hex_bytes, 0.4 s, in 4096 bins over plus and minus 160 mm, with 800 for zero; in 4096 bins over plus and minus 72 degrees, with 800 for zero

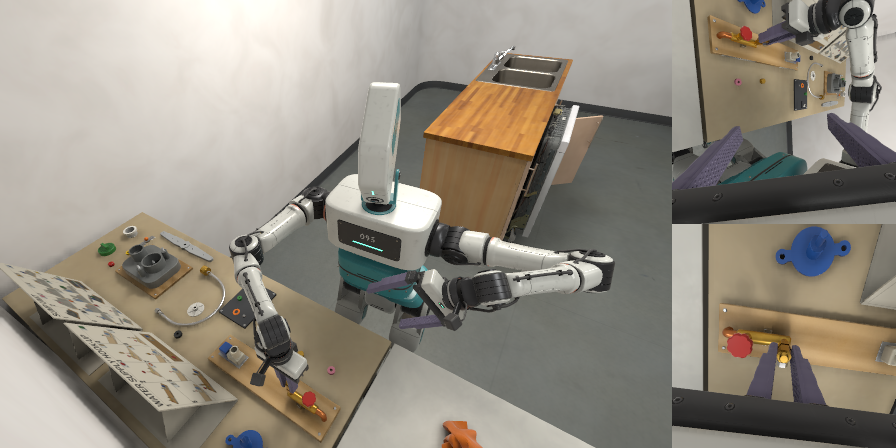R -173 930 418, 0 100 0, -84 0 54, 20. L 96 718 509, -72 63 30, -58 -78 23, 128. Base. Camera 1033, -3 65 76, 100 5 0

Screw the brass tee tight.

8108027FD800801809BA1800800800800800800000800800800
